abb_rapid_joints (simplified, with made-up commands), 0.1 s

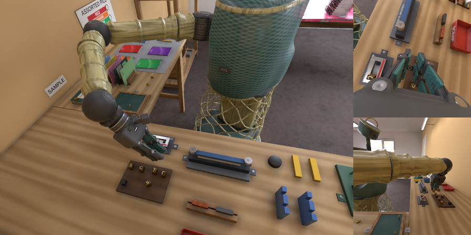R joints 99 33 84 95 127 68 -59, 727 50 106, -23 54 -81, 91 41 1, 17. Torso joints 484. Camera 896 328 612, -48 -47 -74, -64 77 -8
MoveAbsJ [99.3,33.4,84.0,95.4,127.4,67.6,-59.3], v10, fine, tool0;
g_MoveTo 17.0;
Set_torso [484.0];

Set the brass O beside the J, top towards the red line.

MoveAbsJ [99.9,39.6,83.6,103.2,127.0,66.5,-57.6], v400, fine, tool0;
g_MoveTo 10.9;
